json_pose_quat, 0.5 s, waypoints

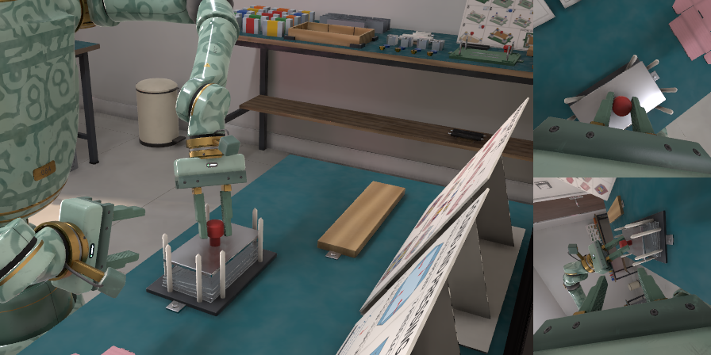R 516 -225 156, 7 95 -31, -3 -31 -95, 54. L 556 -55 87, 26 -33 -91, -77 -64 1, 29. Base. Camera 983 -849 583, -36 84 -41, 92 40 2
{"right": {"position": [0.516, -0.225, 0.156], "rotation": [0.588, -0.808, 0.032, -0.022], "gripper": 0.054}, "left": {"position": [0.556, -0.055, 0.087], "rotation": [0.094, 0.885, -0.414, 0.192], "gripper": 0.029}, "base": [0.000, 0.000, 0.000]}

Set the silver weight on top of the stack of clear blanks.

{"right": {"position": [0.515, -0.225, 0.156], "rotation": [0.588, -0.808, 0.031, -0.022]}, "left": {"position": [0.555, -0.054, 0.049], "gripper": 0.019}}
